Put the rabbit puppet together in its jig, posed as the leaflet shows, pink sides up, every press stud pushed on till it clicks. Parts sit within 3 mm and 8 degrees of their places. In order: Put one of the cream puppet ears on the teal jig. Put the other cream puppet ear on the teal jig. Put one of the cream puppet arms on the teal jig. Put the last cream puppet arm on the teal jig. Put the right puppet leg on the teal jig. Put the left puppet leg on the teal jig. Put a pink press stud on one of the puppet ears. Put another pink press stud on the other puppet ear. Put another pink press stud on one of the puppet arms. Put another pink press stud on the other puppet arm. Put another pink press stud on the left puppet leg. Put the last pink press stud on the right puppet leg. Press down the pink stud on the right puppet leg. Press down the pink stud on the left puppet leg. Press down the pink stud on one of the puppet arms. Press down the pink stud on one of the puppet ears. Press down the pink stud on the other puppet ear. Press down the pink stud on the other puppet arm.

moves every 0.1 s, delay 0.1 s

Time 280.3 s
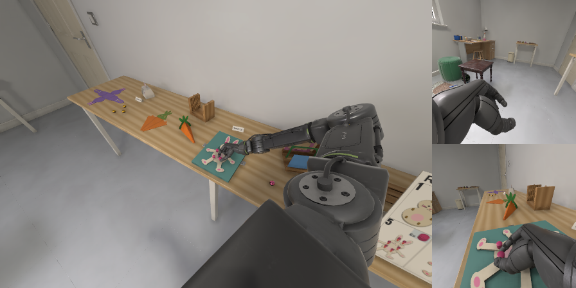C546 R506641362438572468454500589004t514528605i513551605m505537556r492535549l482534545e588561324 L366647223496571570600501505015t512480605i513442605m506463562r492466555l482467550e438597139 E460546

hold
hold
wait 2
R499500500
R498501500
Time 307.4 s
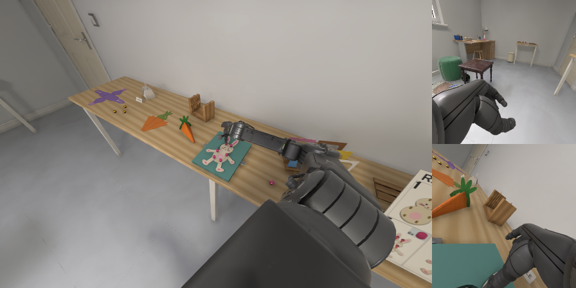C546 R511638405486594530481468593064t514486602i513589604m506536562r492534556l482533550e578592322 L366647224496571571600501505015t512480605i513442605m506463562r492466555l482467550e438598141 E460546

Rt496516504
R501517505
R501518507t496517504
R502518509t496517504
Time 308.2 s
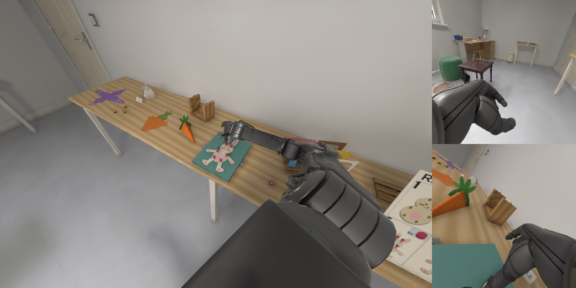C546 R512638406486595529482468593066t515484601i513589604m506536562r492534556l482533550e577592323 L366647225496571571600501505015t512480605i513442605m506463562r492466555l482467550e439598141 E460546

Rt493523505
Rt493524505
Rt492525505
hold
Rt492526505
Rt492527505
Rt491527505
R502517506t491528505
R501513503
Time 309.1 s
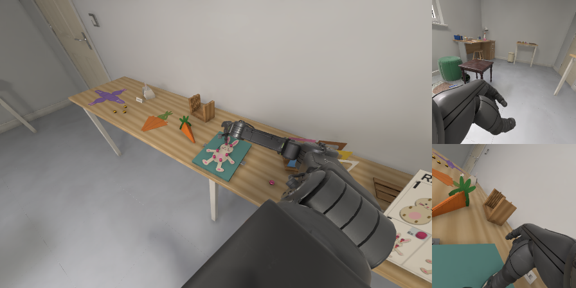C546 R512638406486595529482469593066t514484601i513589604m506536562r492534556l482533550e577592323 L366647225496571571600501505015t512480605i513442605m506463562r492466555l482467550e439598141 E460546

R501507500t491527505
R500501497t491526505
R500496495t491523504
R499493496t495515501
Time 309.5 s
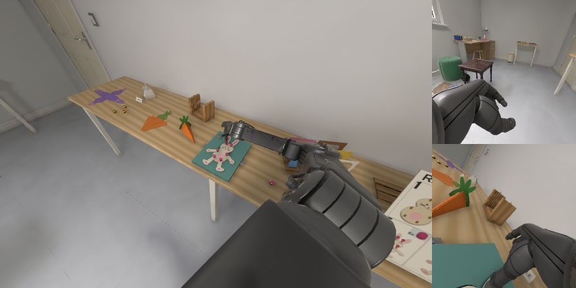C546 R512638404486594530482468593054t510496605i513589604m506536562r492534556l482533550e578591321 L366647224496571570600501505015t512480605i513442605m506463562r492466555l482467550e439597140 E460546

R500489495t502495499
R508489491t507483498
R516494487t507482497
R519501487t505488498
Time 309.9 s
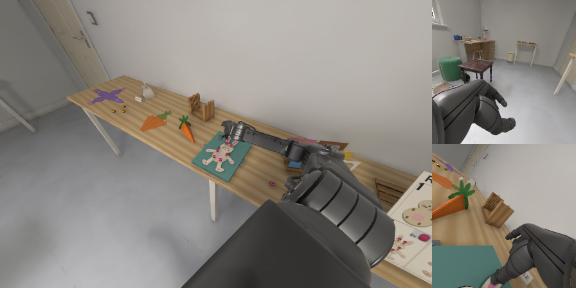C546 R512635401486593534482464592048t508502606i513589604m506536562r492534556l482533550e581591318 L366647223496571570600501505015t512480605i513442605m506463562r492466555l482467550e438597139 E460546

R517506489e515488494
R510508494
R505508497
R501508499t500499500
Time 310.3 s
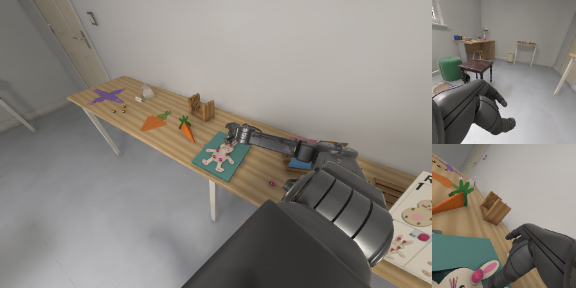C546 R517636398486593534481464591060t513490603i513589604m506536562r492534556l482533550e586587316 L366647223496571570600501504015t512480605i513442605m506463562r492466555l482467550e438597139 E460546

R501509500
R500512501
R501513501
R501515502
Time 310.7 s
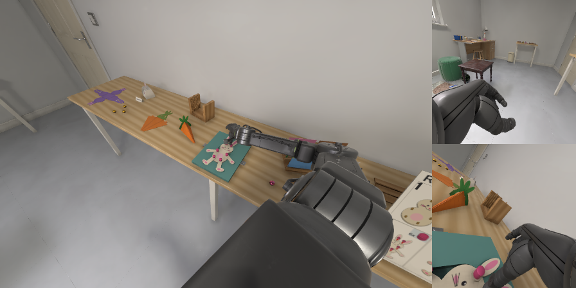C546 R517637399486593534481464591060t513490603i513589604m506536562r492534556l482533550e586587317 L366647224496571570600501504015t512480605i513442605m506463562r492466555l482467550e438597139 E460546

R501517502t500499500
R500519503t500498499
R500521503
R500522505
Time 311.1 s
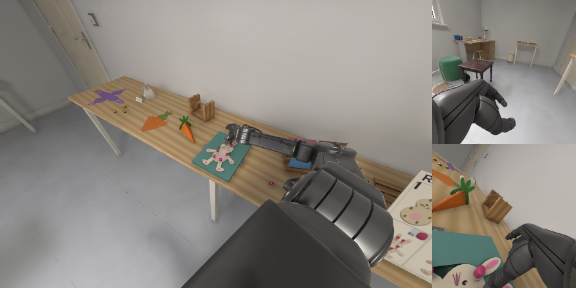C546 R517638399486594532481465592060t512490603i513589604m506536562r492534556l482533550e585588319 L366647224496571571600501505015t512480605i513442605m506463562r492466555l482467550e438597140 E460546

R500522507
R500522509t502498500
R500521510t502498500
hold
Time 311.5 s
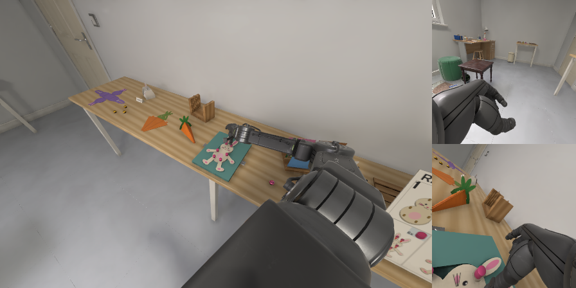C546 R517638401487594530481467593062t512488603i513589604m506536562r492534556l482533550e584587320 L366648225496571571600501505015t512480605i513442605m506463562r492466555l482467550e439598141 E460546

hold
R500520504t501503501
Rt501504502
Rt501505502
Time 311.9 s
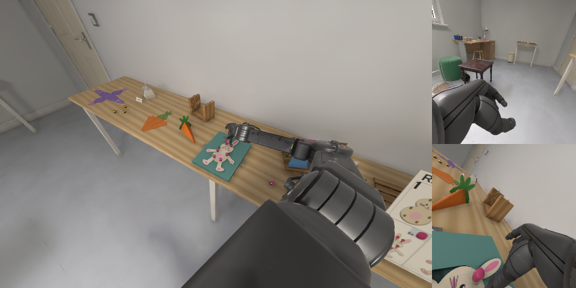C546 R517638401487595530481468593065t513486602i513589604m506536562r492534556l482533550e584587320 L366647224496571571600501505015t512480605i513442605m506463562r492466555l482467550e439598141 E460546

Rt501505502
Rt501506502
R500519504t502507503
hold
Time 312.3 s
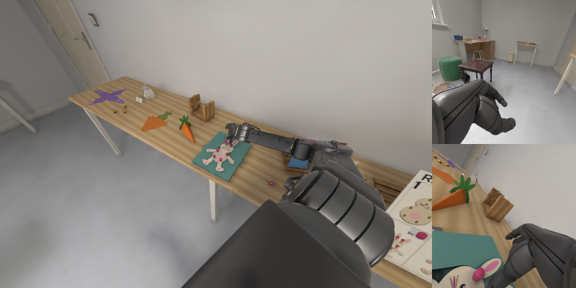C546 R517638401487595530481468593064t512486602i513589604m506536562r492534556l482533550e584587320 L366647224496571571600501505015t512480605i513442605m506463562r492466555l482467550e439598141 E460546

Rt502508503
Rt502508503
R500516503t501509503
R501510501t501510503
R502504499
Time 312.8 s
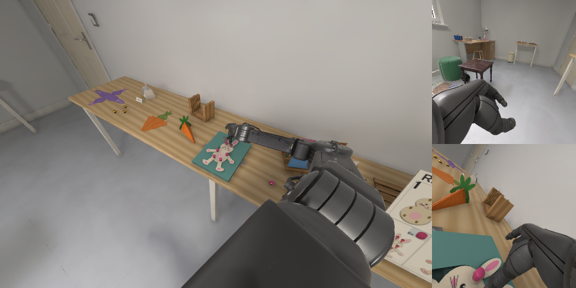C546 R517638401487595530481468593064t513486602i513589604m506536562r492534556l482533550e584588320 L366647224496571571600501505015t512480605i513442605m506463562r492466555l482467550e438598141 E460546

R503499498t502510503
R502495498
R501492499t500508502
R498490493
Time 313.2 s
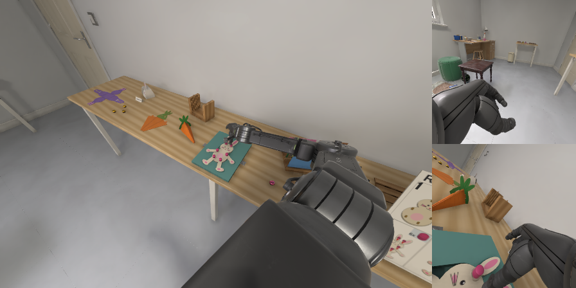C546 R518637399487594531481467592058t514492604i513589604m506536562r492534556l482533550e585586317 L366647224496571570600501504015t512480605i513442605m506463562r492466555l482467550e438597139 E460546

R493492482t499496499
R488496470t499493498
R484499461t499493498
R484502461e504506491
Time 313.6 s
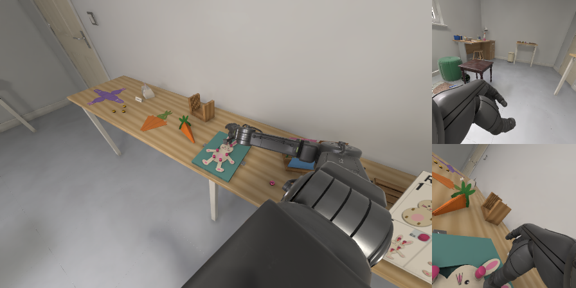C546 R516635394486593534481464591057t514493604i513589604m506536562r492534556l482533550e587586316 L366647223496571570600501505015t512480605i513442605m506463562r492466555l482467550e438597139 E460546

R487505467
R491507478
R495509488
R498509495
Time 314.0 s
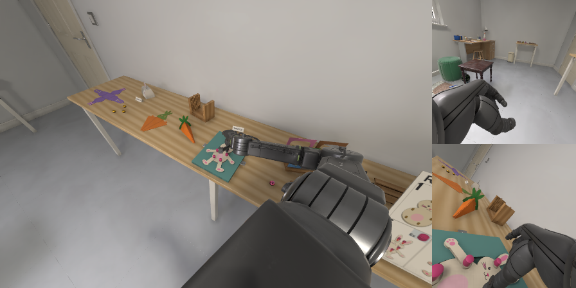C546 R511636384486593534482464591060t513490603i513589604m506536562r492534556l482533550e588589313 L366647223496571570600501505015t512480605i513442605m506463562r492466555l482467550e438597139 E460546

R499509499
R500511501
R500513502
R501515503
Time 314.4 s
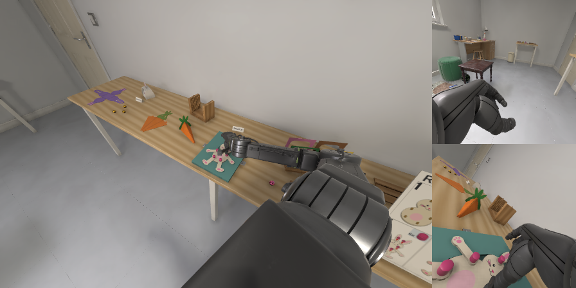C546 R510637383486593534481464591061t512489603i513589604m506536562r492534556l482533550e587590313 L366647224496571570600501505015t512480605i513442605m506463562r492466555l482467550e438597140 E460546

R501517503
R501519503t502501500
R501521504t503501500
R501522505
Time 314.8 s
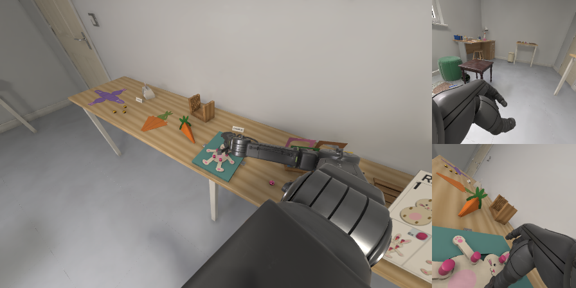C546 R510638383486594532481466592061t511489603i513589604m506536562r492534556l482533550e587590315 L366648224496571571600501505015t512480605i513442605m506463562r492466555l482467550e438598140 E460546

R501522507
R500522509t505500500
R500522511
R500521510
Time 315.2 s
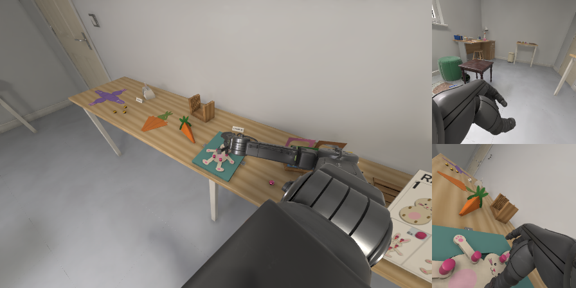C546 R510638384487594530481468593060t511490603i513589604m506536562r492534556l482533550e586590316 L366648225496571571600501505015t512480605i513442605m506463562r492466555l482467550e438598141 E460546

R500521509t505503501
Rt506505502
Rt505508502
Rt505510503
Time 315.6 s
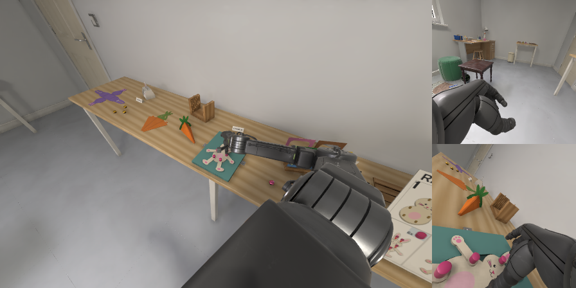C546 R510638386487595529480468593065t512485601i513589604m506536562r492534556l482533550e586590317 L366648225496571571600501505015t512480605i513442605m506463562r492466555l482467550e438598141 E460546

Rt505511503
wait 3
R500515502
R501509499
R502503497t504509502
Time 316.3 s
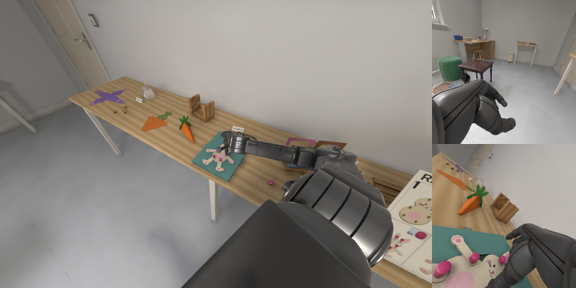C546 R510638386488595529480469593064t513486602i513589604m506536562r492534556l482533550e586590317 L366647225496571571600501505015t512480605i513442605m506463562r492466555l482467550e438598141 E460546

R502497496
R501493497t504505501
R500490497t503502500
R501490489t499498500e507492498
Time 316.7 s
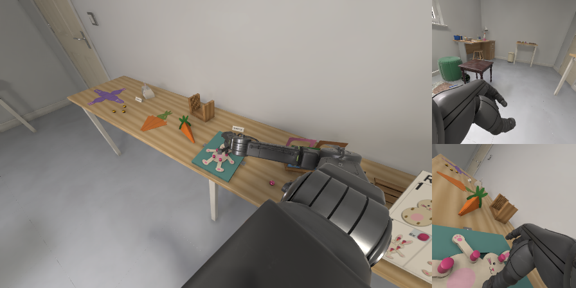C546 R511637382486594531481466592057t515493603i513589604m506536562r492534556l482533550e588589313 L366647223496571570600501505015t512480605i513442605m506463562r492466555l482467550e438597139 E460546

R503494478t497496500
R504498468t497497500
R505502464
R504507471
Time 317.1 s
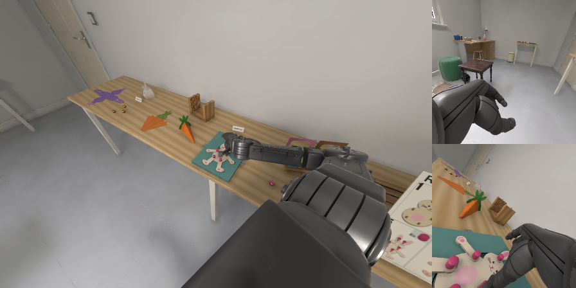C546 R511635377486593534481464591060t514490603i513589604m506536562r492534556l482533550e591587312 L366647223496571570600501505015t512480605i513442605m506463562r492466555l482467550e438597139 E460546

R503513482
R501517492
R500518497
R502513499
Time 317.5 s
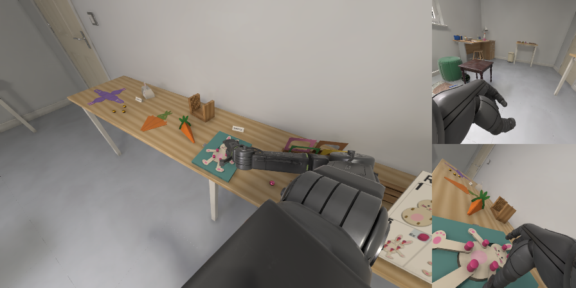C546 R512637370486593534482464591060t513490603i513589604m506536562r492534556l482533550e592588308 L366647223496571570600501504015t512480605i513442605m506463562r492466555l482467550e438597139 E460546

R504507501
R506503501
R506501502
hold
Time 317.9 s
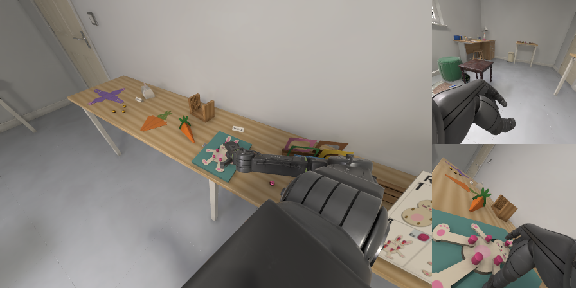C546 R513641370486593534481464591060t514490603i513589604m506536562r492534556l482533550e592589307 L366647223496571570600501505015t512480605i513442605m506463562r492466555l482467550e438597139 E460546

Rt499500500
R500499499t498500500
R499496499
R499491498
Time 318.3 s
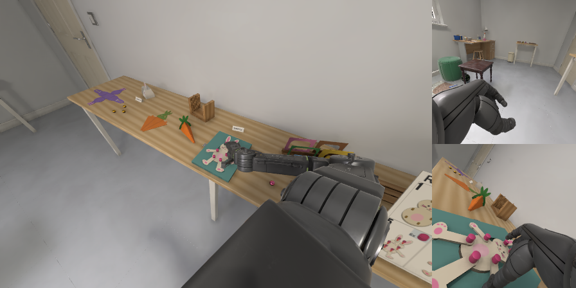C546 R514641370486593534482464591060t514490603i513589604m506536562r492534556l482533550e593589307 L366647223496571570600501505015t512480605i513442605m506463562r492466555l482467550e438597139 E460546

R499485499
R499483499e503485508
R499483499t501500500e503486507
hold
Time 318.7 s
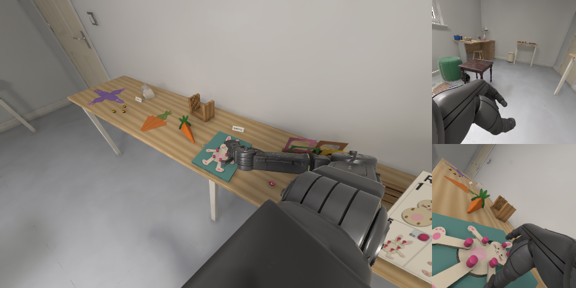C546 R513637370486593534481464591060t512490603i513589604m506536562r492534556l482533550e593586308 L366647223496571570600501505015t512480605i513442605m506463562r492466555l482467550e438597139 E460546

R500494499
hold
hold
hold
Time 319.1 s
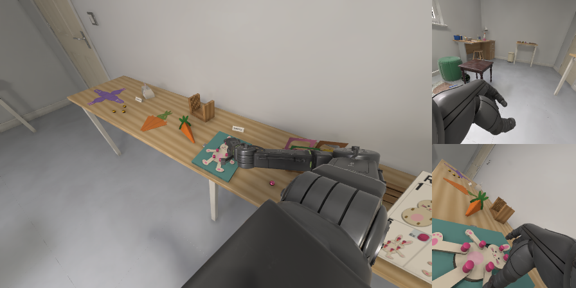C546 R513635369486593534481464591060t513490603i513589604m506536562r492534556l482533550e594584309 L366647223496571570600501505015t512480605i513442605m506463562r492466555l482467550e438597139 E460546

R502500510
R504500522
R507499535
R508499542
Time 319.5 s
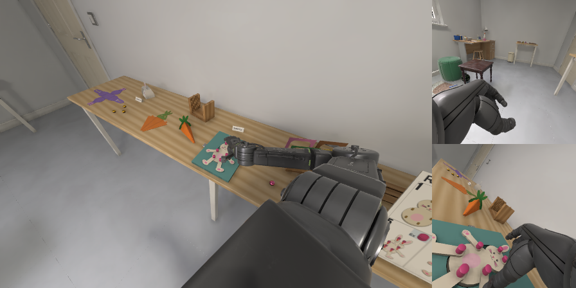C546 R514635374486593534481464591060t513490603i513589604m506536562r492534556l482533550e593584310 L366647223496571570600501505015t512480605i513442605m506463562r492466555l482467550e438597139 E460546

R509499547
R509499548
R509499549
R509499549
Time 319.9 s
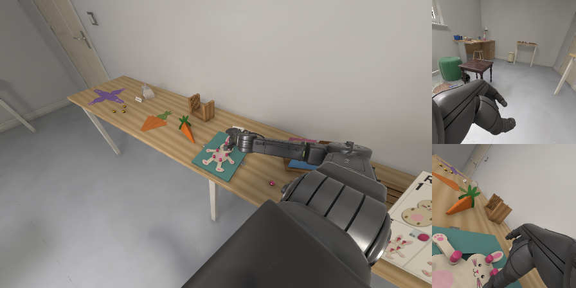C546 R516635386486593534481464591060t513490603i513589604m506536562r492534556l482533550e591584313 L366647223496571570600501505015t512480605i513442605m506463562r492466555l482467550e438597139 E460546

R509499549
R509499547
R507503538
R505508528
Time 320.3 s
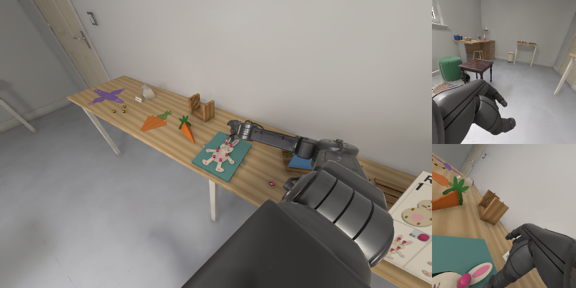C546 R520635404486593534481464591060t513490603i513589604m506536562r492534556l482533550e585585318 L366647223496571570600501505015t512480605i513442605m506463562r492466555l482467550e438597139 E460546

R503513516
R502516507
R502514501
R502510498
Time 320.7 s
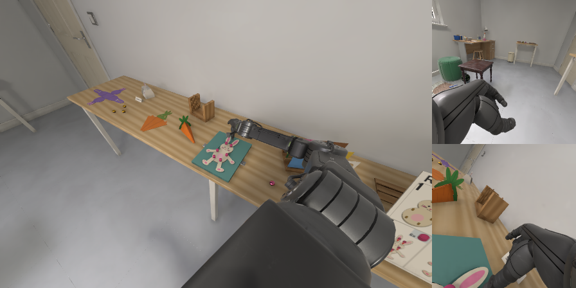C546 R521639410486593534481464591060t513490603i513589604m506536562r492534556l482533550e581589320 L366647223496571570600501505015t512480605i513442605m506463562r492466555l482467550e438597139 E460546

R504505497
R504502496
R504500497
hold
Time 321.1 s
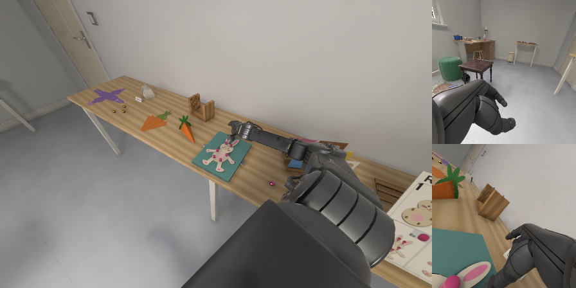C546 R521641409486593534482464591060t513490603i513589604m506536562r492534556l482533550e581590319 L366647223496571570600501505015t512480605i513442605m506463562r492466555l482467550e438597139 E460546

R501498499t499499500
R499496501
R499490501
R499484500
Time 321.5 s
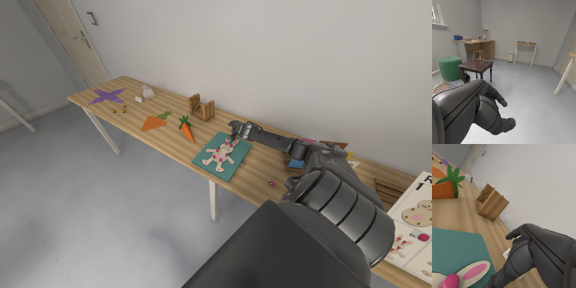C546 R522641409486593534481464591061t512489603i513589604m506536562r492534556l482533550e581590319 L366647223496571570600501505015t512480605i513442605m506463562r492466555l482467550e438597139 E460546

R500482499e506486504
R500483499
R500488499
hold
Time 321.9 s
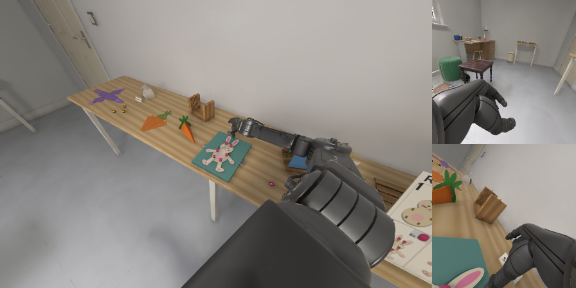C546 R521636409486593534481464591061t512489603i513589604m506536562r492534556l482533550e583586320 L366647223496571570600501505015t512480605i513442605m506463562r492466555l482467550e438597139 E460546

hold
hold
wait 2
R492499494
R482500487
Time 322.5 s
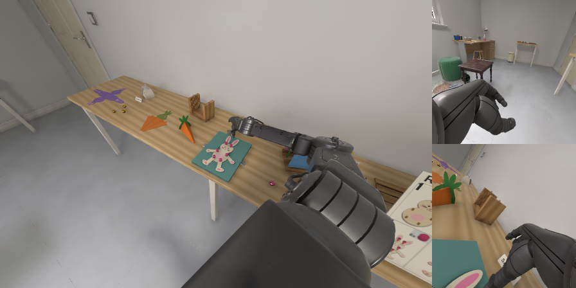C546 R521634409486593534481464591061t512489603i513589604m506536562r492534556l482533550e583585320 L366647223496571570600501505015t512480605i513442605m506463562r492466555l482467550e438597139 E460546

R471500480
R465499475
R461499472
R460499471
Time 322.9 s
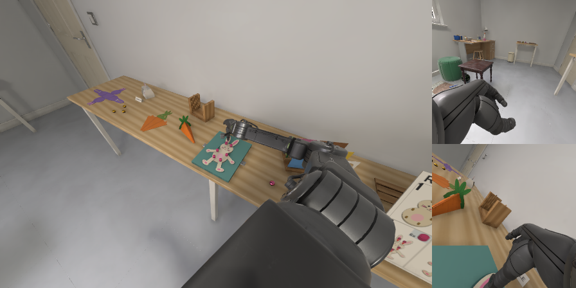C546 R512635403486593534481464591061t512489603i513589604m506536562r492534556l482533550e581589319 L366647223496571570600501505015t512480605i513442605m506463562r492466555l482467550e438597139 E460546

R459500471
R459500471e480520499
R459500471
R460500471
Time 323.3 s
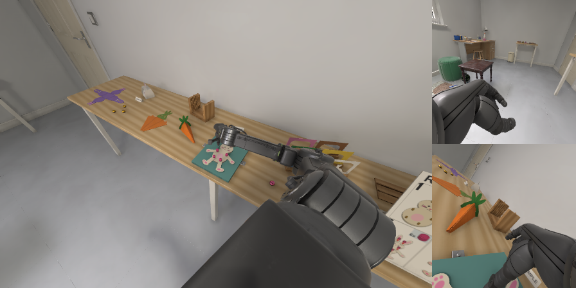C546 R499635394486593534482464591061t512489603i513589604m506536562r492534556l482533550e575596318 L366647223496571570600501505015t512480605i513442605m506463562r492466555l482467550e438597139 E460546

R465502474
R472505479
R483511487
R492515493
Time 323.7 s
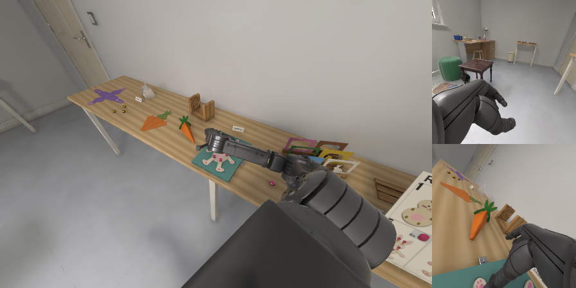C546 R488636386486593534482464591061t512489603i513589604m506536562r492534556l482533550e568602318 L366647223496571570600501505015t512480605i513442605m506463562r492466555l482467550e438597139 E460546

R497516498
R500513501
R500508503
R500504504
